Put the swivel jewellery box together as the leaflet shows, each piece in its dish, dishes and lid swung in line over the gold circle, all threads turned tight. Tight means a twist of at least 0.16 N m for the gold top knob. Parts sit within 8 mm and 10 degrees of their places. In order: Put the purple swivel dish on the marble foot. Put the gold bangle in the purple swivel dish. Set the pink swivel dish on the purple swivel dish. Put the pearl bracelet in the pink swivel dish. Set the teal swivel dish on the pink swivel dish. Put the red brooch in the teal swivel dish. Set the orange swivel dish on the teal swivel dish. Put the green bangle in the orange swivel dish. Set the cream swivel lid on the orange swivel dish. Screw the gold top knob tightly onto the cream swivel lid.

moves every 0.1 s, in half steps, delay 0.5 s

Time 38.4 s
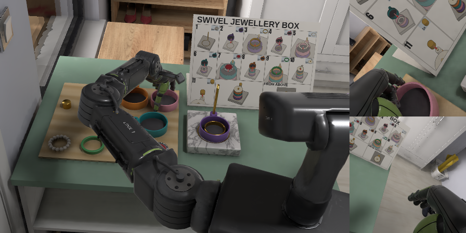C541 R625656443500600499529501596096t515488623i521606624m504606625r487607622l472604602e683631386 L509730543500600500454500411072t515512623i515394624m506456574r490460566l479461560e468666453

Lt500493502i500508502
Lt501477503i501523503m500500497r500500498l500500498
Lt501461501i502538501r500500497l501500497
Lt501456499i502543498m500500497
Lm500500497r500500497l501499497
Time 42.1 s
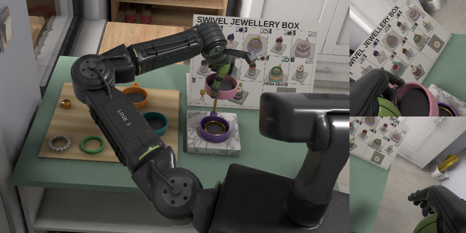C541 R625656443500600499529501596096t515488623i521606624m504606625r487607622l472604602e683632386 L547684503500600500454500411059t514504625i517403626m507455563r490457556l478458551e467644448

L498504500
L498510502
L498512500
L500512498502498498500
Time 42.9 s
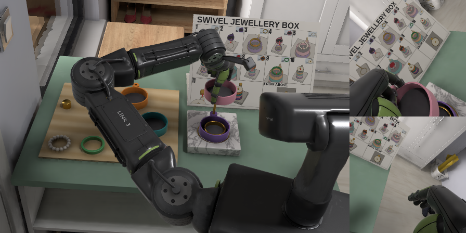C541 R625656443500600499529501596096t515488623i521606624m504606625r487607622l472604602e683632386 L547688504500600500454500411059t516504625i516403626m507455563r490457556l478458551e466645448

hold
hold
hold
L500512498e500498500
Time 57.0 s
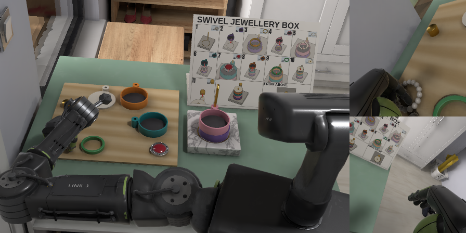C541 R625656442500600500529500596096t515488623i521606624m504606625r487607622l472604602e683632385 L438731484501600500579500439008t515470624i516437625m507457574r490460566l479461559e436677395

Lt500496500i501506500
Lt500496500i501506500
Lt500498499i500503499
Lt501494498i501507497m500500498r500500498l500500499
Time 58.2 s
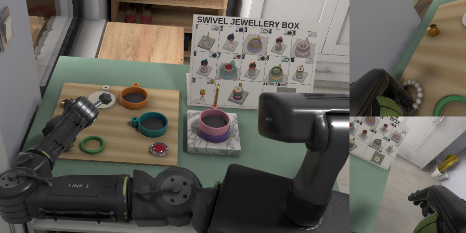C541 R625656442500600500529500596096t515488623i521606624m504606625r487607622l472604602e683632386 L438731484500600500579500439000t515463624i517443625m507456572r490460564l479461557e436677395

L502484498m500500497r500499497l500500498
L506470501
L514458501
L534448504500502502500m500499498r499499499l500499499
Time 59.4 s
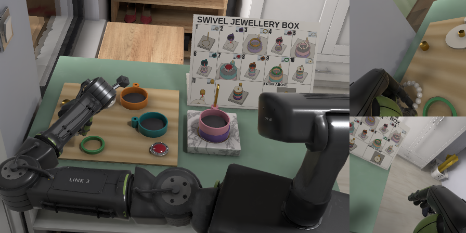C541 R625656442500600500529500596096t515488623i521606624m504606625r487607622l472604602e683632385 L453715486501600499576499435000t515462624i516443625m507455563r490458557l478459551e436675400

L604470512493536495500
L606472512493536495500e530460557
L605474514493536497500e535456560
L603474514493536497500e542454559
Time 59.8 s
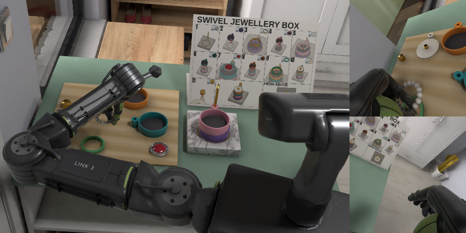C541 R625656442500600499529500596096t515488623i521606624m504606625r487607622l472604602e683632386 L475706489503600496563495422000t515462624i516443625m507455563r490458556l478458551e438668412

L608480512493536497500
L608484512494534497500
L608488510494530499500
L606494510496524499500
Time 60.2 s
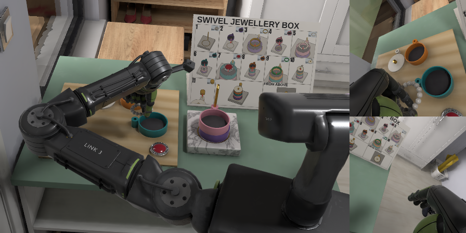C541 R625656443500600499529501596096t515488623i521606624m504606625r487607622l472604602e683632386 L497700491504599490539489409000t515462624i516443625m507455563r490458556l478458551e444660425

L604500510496520497500e569472552
L594512510496516497500e567478545
L574524506498512500500
L546530503
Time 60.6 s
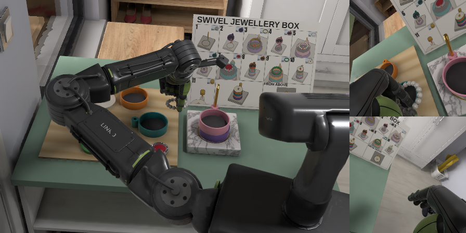C541 R625656443500600499529501596096t515488623i521606624m504606625r487607622l472604602e683631386 L521696494502598483514482403000t515462624i516443625m507455563r490458556l478458551e454651439

L520530502502502498500
L504524499
hold
L498500498500500500500
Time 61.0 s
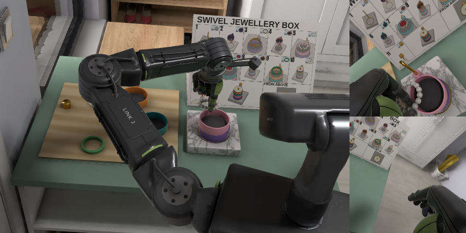C541 R625656443500600499529501596096t515488623i521606624m504606625r487607622l472604602e683632386 L542698497499598479499479402000t515462624i516443625m507455563r490458556l478458551e470645451

hold
hold
hold
hold
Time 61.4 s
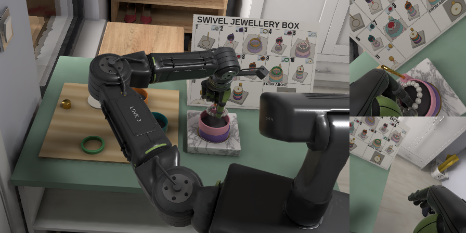C541 R625656443500600499529501596096t515488623i521606624m504606625r487607622l472604602e683632386 L547704497499598479497479402000t515462624i516443625m507455563r490458556l478458551e474646454

hold
L499498496
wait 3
L498508502
L497520504
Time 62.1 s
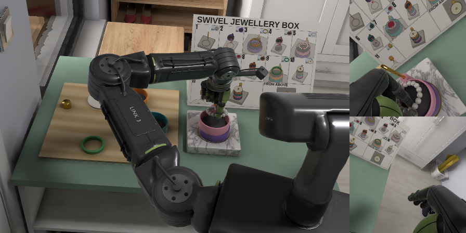C541 R625656443500600499529501596096t515488623i521606624m504606625r487607622l472604602e683632386 L547704497499598479497479402000t515462624i516443625m507455563r490458556l478458551e474647454

L498526502
L498526500
L498522498
L501518496
L501514496
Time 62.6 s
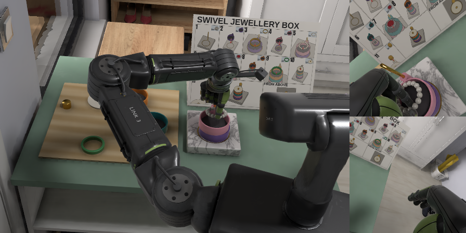C541 R625656443500600499529501596096t515488623i521606624m504606625r487607622l472604602e683632386 L546706498499598479497479402000t515462624i516443625m507455563r490458556l478458551e474647454

L501510494
L499504496
hold
L501500496
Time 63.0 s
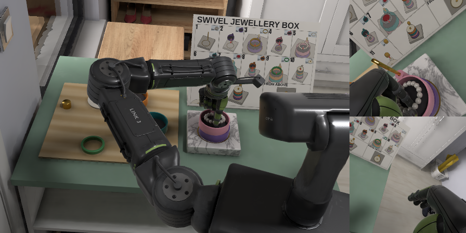C541 R625656443500600499529501596096t515488623i521606624m504606625r487607622l472604602e683632386 L546712498499598479497479402000t515462624i516443625m507455563r490458556l478458551e474650455

hold
Lt500494498i501507498r500499500
L500498498t500498499i500503499r500499500
L500496500t500501500i500499500r500501500
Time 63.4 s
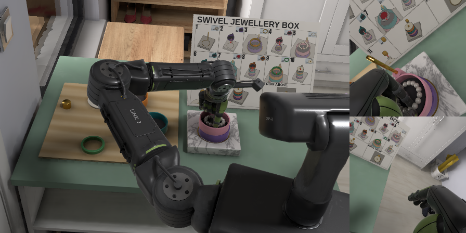C541 R625656443500600499529501596096t515488623i521606624m504606625r487607622l472604602e683632386 L546714497500598479497479402000t515462624i516443625m507455563r490458556l478458551e474651455

L500496502t500503500i500497500r500501500
L500492502t500505500i499495500
L500488502t500510500i499492499m500501505r500501504l500502504
L499486504t500510501i499494500m500501504l500501503
L500482502t500506501m500501508r500501507l501502506e502488498
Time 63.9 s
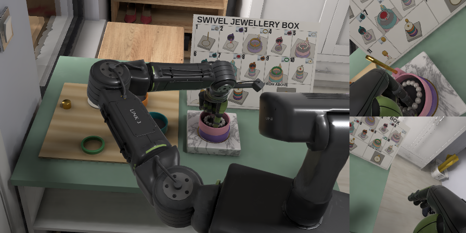C541 R625656443500600499529501596096t515488623i521606624m504606625r487607622l472604602e683632386 L546714497499598479497479402000t515462624i516442626m507455563r490457556l478458551e474651455

L500476500t500504500l501501503e504486499
L500462498t500501500m499499504r500501504l500500502e501484496
L498450498500502500500t500499500m499500502r500500502l500500502e499482494
L489452502502506500500t500499500m500500502r500500502
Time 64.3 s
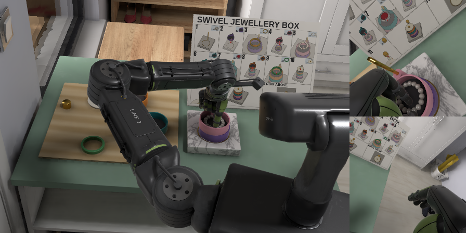C541 R625656443500600499529501596096t515488623i521606624m504606625r487607622l472604602e683632386 L546713498500598479497479402005t515467624i515437625m507456564r490458557l478459551e474651455

L475464505504510501500m500500502r500500502
L451480511506518499500m500500502l500500502
L430492515509528498500
L417504519511532498500
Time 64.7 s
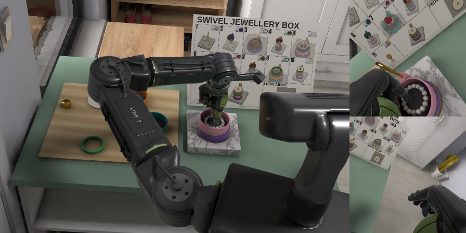C541 R625656443500600499529501596096t515488623i521606624m504606625r487607622l472604602e683632386 L546708499499598479498479402014t515474624i515433626m507457571r490460563l479460556e474648455

L411514520513532498500t500506500i500495500
L408522521511534498500t500518500i500483500e438534443
L411528520511534496500t500529500i500472500e447534445
L413534520511534496500t500534499i500467498e453536446
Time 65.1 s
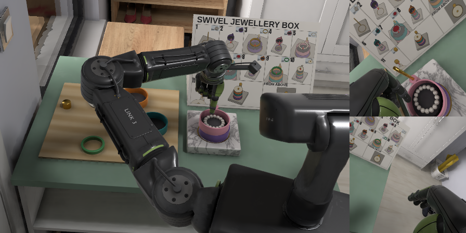C541 R625656443500600499529501596096t515488623i521606624m504606625r487607622l472604602e683632385 L540700500498598482489482402013t515473624i515433626m506457573r490460566l478460558e469647451

L417540519511532496500e466528455
L434540514509526496500e476524467
L451542509507520497500e486520479
L475538505504512499500
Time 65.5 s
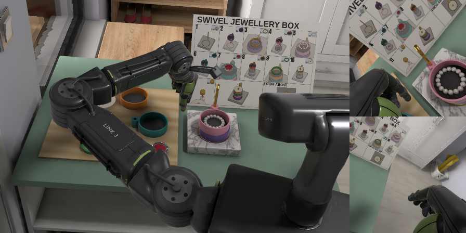C541 R625656443500600499529501596096t515488623i521606624m504606625r487607622l472604602e683632386 L521703506497599491464490407021t515478624i515427626m506457574r490460566l478460560e454655439

L494530501
L500516498
hold
hold
